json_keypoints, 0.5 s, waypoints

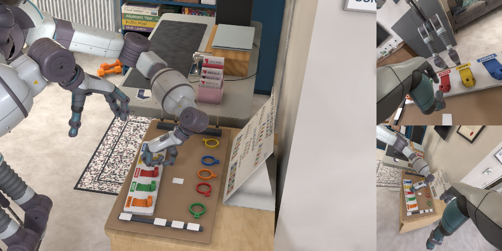R 476 -342 523, 0 0 -100, 72 70 0, 119, tips 21 -14 152, 30 130 154, 6 130 155. L 601 57 67, -4 -2 -100, 97 23 -4, 12, tips 24 -35 133, 26 -82 135, 9 -54 93. Camera 740 -1412 1230, -2 84 -55, 100 4 3
{"right": {"points": [476.4, -342.2, 643.5, 426.5, -390.4, 523.4, 525.9, -293.3, 523.5], "thumb": [21.3, -13.6, 151.9], "index": [29.9, 129.6, 153.6], "middle": [5.8, 130.3, 154.5]}, "left": {"points": [606.4, 59.1, 186.4, 617.3, 60.5, 65.8, 585.7, 53.1, 67.3], "thumb": [24.4, -35.1, 133.5], "index": [26.0, -81.9, 135.5], "middle": [8.5, -54.0, 92.6]}}

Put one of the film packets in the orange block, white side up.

{"right": {"points": [476.6, -341.7, 643.7, 426.7, -390.0, 523.7, 526.1, -292.9, 523.7], "thumb": [21.2, -13.5, 151.9], "index": [30.0, 129.5, 153.6], "middle": [5.7, 130.2, 154.5]}, "left": {"points": [661.0, 53.9, 194.0, 669.7, 66.7, 73.5, 651.4, 33.8, 74.6], "thumb": [23.5, -31.1, 133.5], "index": [25.1, -84.9, 135.5], "middle": [8.5, -54.0, 91.9]}}
